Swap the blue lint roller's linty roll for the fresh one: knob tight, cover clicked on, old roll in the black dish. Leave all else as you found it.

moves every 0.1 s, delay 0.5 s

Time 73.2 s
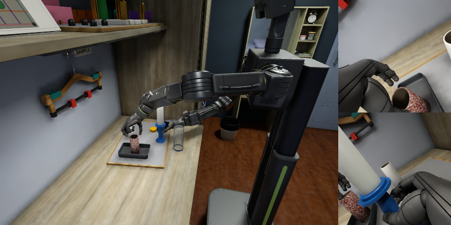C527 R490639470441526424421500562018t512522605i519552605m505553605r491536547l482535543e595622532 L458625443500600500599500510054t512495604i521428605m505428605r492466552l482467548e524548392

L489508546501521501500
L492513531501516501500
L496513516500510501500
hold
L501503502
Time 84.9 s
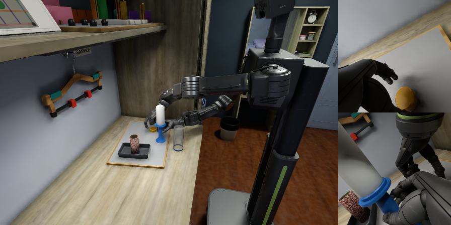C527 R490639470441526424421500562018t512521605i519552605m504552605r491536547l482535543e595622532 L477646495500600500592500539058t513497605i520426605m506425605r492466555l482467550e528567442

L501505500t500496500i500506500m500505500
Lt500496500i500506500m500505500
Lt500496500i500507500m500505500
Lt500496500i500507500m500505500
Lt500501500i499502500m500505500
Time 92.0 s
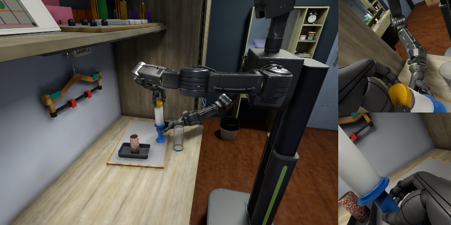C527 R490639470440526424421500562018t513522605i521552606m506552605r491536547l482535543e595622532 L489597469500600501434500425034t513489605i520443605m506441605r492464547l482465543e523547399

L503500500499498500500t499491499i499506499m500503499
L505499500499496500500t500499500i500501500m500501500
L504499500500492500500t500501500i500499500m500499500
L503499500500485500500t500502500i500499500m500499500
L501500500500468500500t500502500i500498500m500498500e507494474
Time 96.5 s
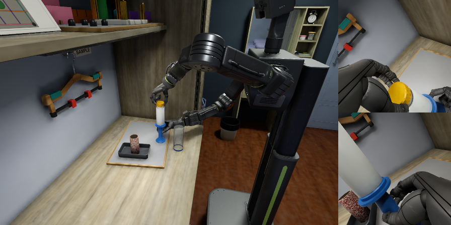C527 R490639470441526424421500562018t513521605i520551605m506552605r491536547l482535543e595622532 L490597469501600499590498456035t513485604i520437605m505437605r492466550l482466545e530523393

L501499500502565499500
L501499501501567499500e483530537
L502500502501568498500r499499499e483516551
L502499502501556498500
L502499502501535498500e493501533
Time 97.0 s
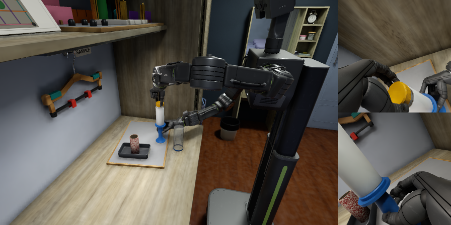C527 R490639470441526424421500562018t513521605i520552605m506552605r491536547l482535543e595622532 L490597468500600498523498403034t513485604i520437605m505437605r492466548l482466543e530536383

L502499501
hold
L502499499500501500500
L501499500
hold
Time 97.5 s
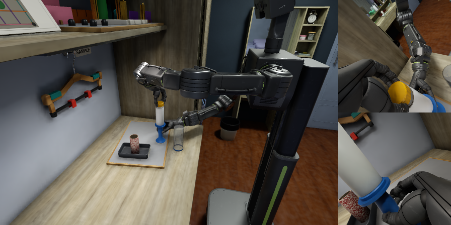C527 R490639470440526424421500562018t513521605i520552605m506552605r491536547l482535543e595622532 L490597469500600500439499421034t513484604i520437605m505437605r491465547l482465543e523547396

Lt500492499i500505500m500504499r500499500
L501499500500498500500t500498500i500501500m500501500r500499500
L501499500500496500500t500501500i500499500m500499500r500501500
L501499500500491500500t500501500i500499500m500499500r500501500
L501499500500483500500t500502500i500498500m500498500
L501500500500466501500t500503500i500498500m500498500e508493471
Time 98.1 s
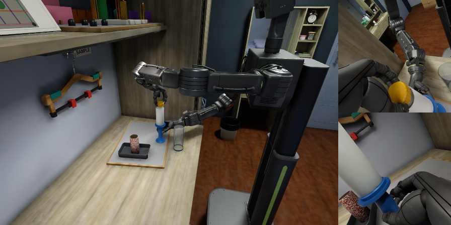C527 R490639470441526424421500562018t513521605i520552605m506552605r491536547l482535543e595622532 L490597469500600500433500426035t513484604i520437605m505437605r491465547l482465543e523546400

L501500500500450501500t500505500i500495500m500495500r500500501l500500501
L502499500500438500500r500501503e516473462
L502498500501434500500l500502504
L503498501502436500500r500501506l500501503
L503498501502441500500l501502503
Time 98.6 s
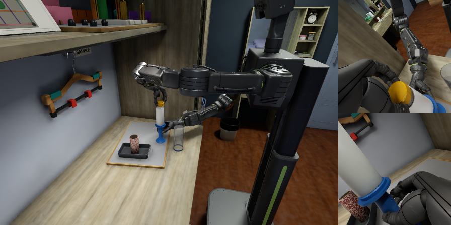C527 R490639470441526424421500562018t513521605i520552605m506552605r491536547l482535543e595622532 L490597469500600500440500420038t513486604i520435605m505435605r491465547l482465543e523546398

L503498501502445500500l501501502e512448515
L503499501501447500500l501501502e506467516
L502499501501448500500r500500501e499492511
L500498501501443501500l500500501
L499498501501437502500l500500501
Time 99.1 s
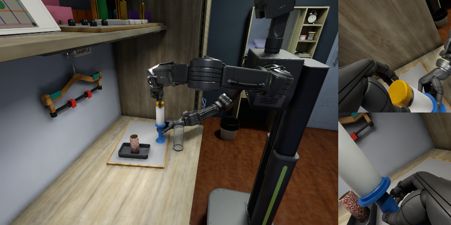C527 R490639470441526424421500562018t513521605i520552605m506552605r491536547l482535543e595622532 L490597468500600498517498402048t513491605i520430605m505431605r492466551l482467546e529535385

L499497502501433502500
L500498502500431502500e491491554
L501499502499431501500e497482567
L501499501499431501500e504477575
L501499501499431501500e510479577
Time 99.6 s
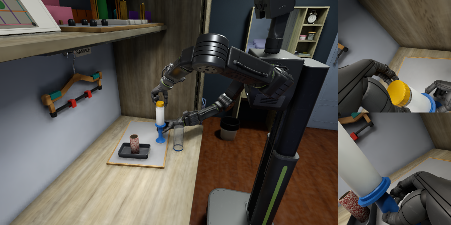C527 R490639470441526424421500562018t513521605i520552605m506552605r491536547l482535543e595622532 L491597468502600499581498442048t513491604i520430605m505431605r492467555l482468549e531523389

L501498500499433501500e513486572
L502497501499450501500
L502497502500471500500
hold
Ri497485494 L501500499
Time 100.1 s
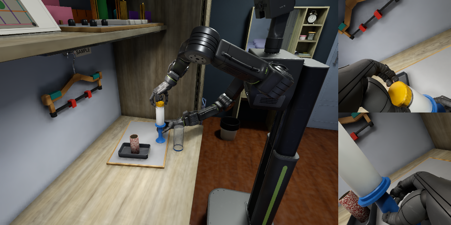C527 R490639470441526424421500562018t513521605i520552605m506552605r491536547l482535543e595622532 L490597469501600500594499534048t513491604i520430605m505431605r492467555l482468549e529518410

hold
hold
L501500500500502500500t500495500i500505500m500505500
L501500500500504500500t500489500i500511500m500511500e502497501
L501499500500510500500t500497500i500501500m500501500
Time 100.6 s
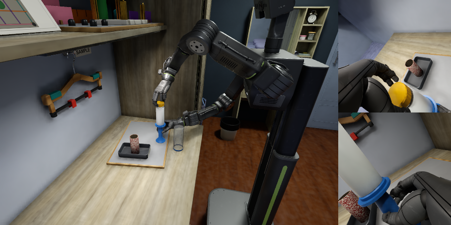C527 R490639470441526424421500562018t513521605i520552605m506552605r491536547l482535543e595622532 L490597469500600500556500583048t513491604i520430605m505431605r492467555l482468549e532515429

L501499500500519500500t500493499i500503499m500502499r500499499l500499499
L501500499500535500500t500489498i499503499m500503498r500500497l501499498
L501500499500551500500t500488498i499505499m500505499e497496458
L501500499500562500500t500488498i499506499m500506499r500500498l501500498e493504442
L502500499500567500500r500500498l500500498e488523426
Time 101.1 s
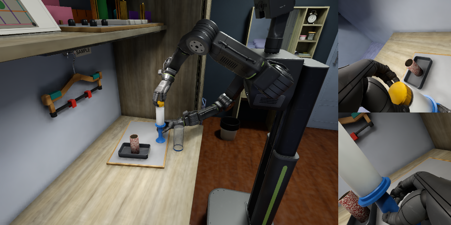C527 R490639470441526424421500562018t513521605i519552605m506552605r491536547l482535543e595622532 L490597469500600500558500582037t513486605i520437605m505437605r492467555l482468549e532515429

L501499499501568500500r500500498e490534421
L501499499501568500500i500505500r500500498l500500498e494540424
L501499499501568501500r500500498
L501500499501568501500
L501500499501565501500r500499498l500499498
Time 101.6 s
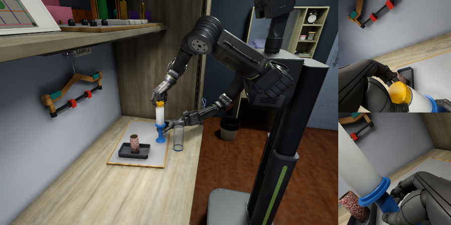C527 R490639470441526424421500562018t513521605i519552605m506552605r491536547l482535543e595622532 L490597469501600500594499534035t513484604i520437605m505437605r492466552l483467547e532512418

L500499500502562501500e501529474
L499499500502560500500
L498500500502561500500
L499500500502563499500i499506499r500499499l500499499
Rt498529489 L500500500502565499500
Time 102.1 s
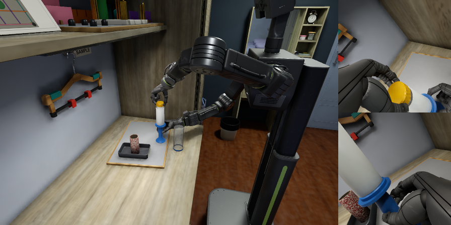C527 R490639470441526424421500562018t513521605i519552605m506552605r491536547l482535543e595622532 L491597469501600498581498441035t513484604i520437605m505437605r492467550l482467545e530525390

L501500501502567499500e482531537
L502500501501569499500e482519550
L502499502501558499500e487506548
L502499502501537498500
hold
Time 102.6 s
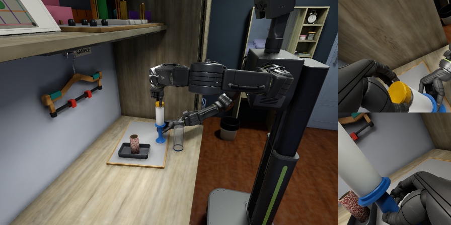C527 R490639470440526424421500562018t513521605i519552605m506552605r491536547l482535543e595622532 L490597468500600498507498400035t513484604i520437605m505437605r492465548l482465543e529539383

L502499500
L502499500500501500500
hold
hold
L501499500500499500500t500491499i500504500m500504500r500499500
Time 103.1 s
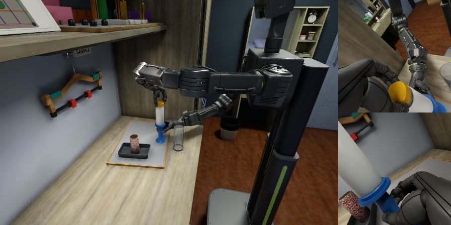C527 R490639470441526424421500562018t513521605i519552605m506552605r491536547l482535543e595622532 L490597469500600500435500424035t513484604i520437605m505437605r492465547l482465542e523547399

L501499500500497500500t500497500i500501500m500501500
L501499500500492500500t500501500i500499500m500499500r500501500
L501500500500484500500t500501500i500499500r500501500
L501500500499467500500t500502500i500498500m500498500e508491473
L501500500499451500500t500502500i500498500m500498500
Rt497529489i499486495 L501499500500439501500t500505500i500495500m500495500r500500501l500500501e516474461
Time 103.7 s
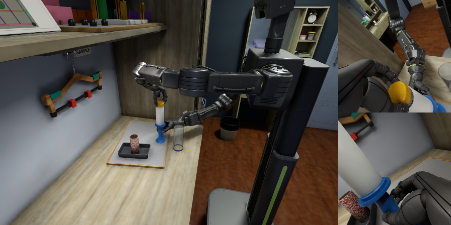C527 R490639470440526424421500562018t513521605i519552605m506552605r491536547l482535543e595622532 L490597469500600500433500425035t513484604i520436605m505436605r492464547l482465542e523547400

L502499500501434501500r500502502l500501503
L502498500502436501500r500501505l500502505
L503498501502440500500l500501503e515445501
L503498501502444500500r500500503e513445515
L503499501501447500500r500500504l501501503e507464516
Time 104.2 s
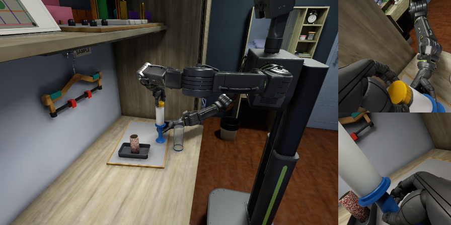C527 R490639470441526424421500562018t513521605i519552605m506552605r491536547l482535543e595622532 L490597469500600498468498405041t513487605i520434605m505434605r492465547l482465542e525544392

L502499501501448500500e499492510
L500498501501444501500
L499498501501438502500l500500501
L499498502501434502500
L500498502500431502500e491492553
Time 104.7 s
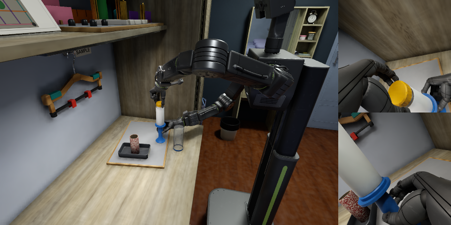C527 R490639470441526424421500562018t513521605i521552605m506552605r491536547l482535543e595622532 L490597468500600498553499415048t513491605i520430605m505430605r492466552l481466546e531526386

L500499502500431501500e497483565
L501499501499430501500e504477574
L501498500499430501500e508482574
Rt498529489 L502498500499432501500e512487572
L502498501499448501500e511493555
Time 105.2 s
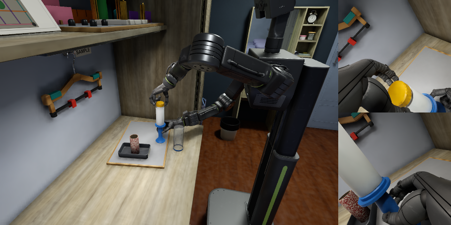C527 R490639470441526424421500562018t513521605i521552605m506552605r491536547l482535543e595622532 L490597468501600500599499483048t513491605i520430605m505430605r492466555l482468550e529523394

hold
hold
L501499500500496500500
hold
hold
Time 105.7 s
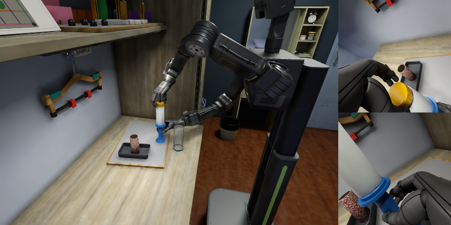C527 R490639470441526424421500562018t513521605i521552605m506552605r491536547l482535543e595622532 L490597468500600501569500572048t513491605i520430605m505430605r492466555l482468550e530516421

hold
hold
L501499499500502500500t500498500i500501500m500502500
L502500499500504500500t500493500i500507500m500507500
L502500499500511500500t500488500i500512500m500512500
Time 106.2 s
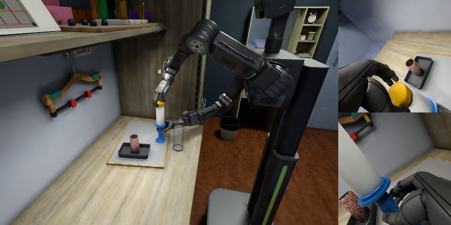C527 R490639470441526424421500562018t513521605i521552605m506552605r491536547l482535543e595622532 L490597469500600500555500583048t513491605i520430605m505430605r492466555l482468550e532515430

L502500499500519500500t500497500i500501500m500501500
L501499499500535500500t500494499i499501499m500501499r500500499l500499499
Rt499529489m498488495 L501500499500550499500t500489498i499502499m500502499r500500497l501500498e498495460
L501499499500561499500i499504499m500504499l501500498e494503444
L502500500500567500500t500488498i500506500m500507499l501500498e489522427
L502499500501568500500r500500498l500500498e490534421
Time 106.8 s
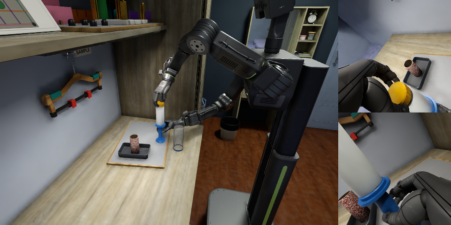C527 R490639470441526424421500562018t513521605i521552605m506552605r491536547l482535543e595622532 L490597469500600500561500579036t513486605i520437606m505437606r492466555l482468550e532514429

L501499499501568501500i500507499r500500498l500500498e494540425
L500499498501568501500r500500498l500500498
L501500498501568501500r500500498
L501500499501565500500e504524464
L500499500501562500500r499500498l500499498
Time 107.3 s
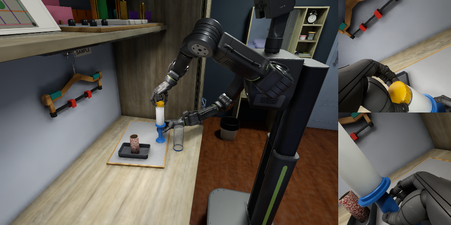C527 R490639470441526424421500562018t513521605i521552606m504552605r491536547l482535543e595622532 L490597469501600499599499515035t513484604i520436605m505437605r492466553l483467547e531514412

L498499501502561500500
L498499501502561500500
L499499500502563500500t501488498r500499499l500499499
L501499500502565499500
Ri496485494 L502499501502567499500e483532535
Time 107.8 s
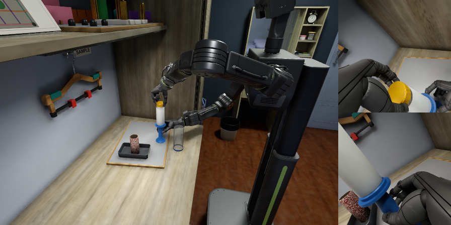C527 R490639470441526424421500562018t513521605i521552605m504552605r491536547l482535543e595622532 L491597468501600498569498428034t513484605i520437605m505437605r492467550l482467545e531526387

L502500502502568498500e483519549
L502499502501557498500r500499499e486505550
L502499502501536499500
hold
L502499500500506500500
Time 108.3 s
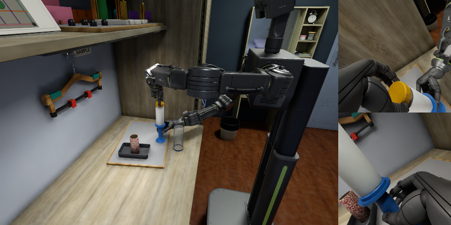C527 R490639469440526424421500562018t513521605i521552606m504552605r491536547l482535543e595622532 L490597468499600498488498401034t513484605i520437605m505437605r492466548l482465543e528542385

hold
hold
hold
hold
hold
